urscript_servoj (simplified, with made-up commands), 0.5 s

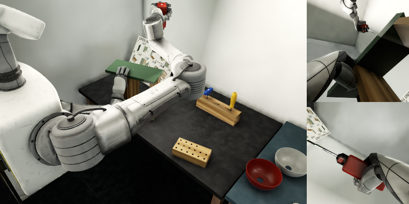R joints 89 24 -75 75 -10 -34 19, 833 158 1380, 100 -4 -3, 4 99 17, 0, tips 18 43 128, 24 56 131, 6 50 130, -11 56 129. L joints 20 29 -37 72 -101 -81 117, 681 328 1039, 79 60 7, 2 9 -100, 10, tips 17 -39 133, 27 -65 136, 7 -65 137, -11 -65 131. Torso joints 820. Base. Camera -47 -615 1736, 56 56 -61, 71 -71 0
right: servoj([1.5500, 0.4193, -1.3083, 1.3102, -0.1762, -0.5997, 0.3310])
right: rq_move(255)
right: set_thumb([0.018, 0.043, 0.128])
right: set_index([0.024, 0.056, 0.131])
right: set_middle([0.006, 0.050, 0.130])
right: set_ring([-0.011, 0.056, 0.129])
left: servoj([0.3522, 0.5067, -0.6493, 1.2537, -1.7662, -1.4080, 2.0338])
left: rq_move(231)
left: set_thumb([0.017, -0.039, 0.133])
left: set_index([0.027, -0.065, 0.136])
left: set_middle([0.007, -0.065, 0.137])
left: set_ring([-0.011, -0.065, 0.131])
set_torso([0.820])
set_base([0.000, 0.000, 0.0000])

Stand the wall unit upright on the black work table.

right: servoj([1.5472, 0.4236, -1.3104, 1.3168, -0.1805, -0.6028, 0.3369])
right: set_thumb([0.019, 0.062, 0.122])
right: set_index([0.023, 0.047, 0.128])
right: set_middle([0.006, 0.049, 0.130])
right: set_ring([-0.011, 0.053, 0.129])
left: servoj([0.2423, 0.6864, -0.6077, 1.3711, -1.7426, -1.3755, 2.0745])
left: rq_move(255)
left: set_thumb([0.021, -0.073, 0.116])
left: set_index([0.023, -0.047, 0.128])
left: set_middle([0.006, -0.055, 0.132])
left: set_ring([-0.011, -0.063, 0.130])
set_torso([0.822])
set_base([0.000, 0.000, -0.0003])
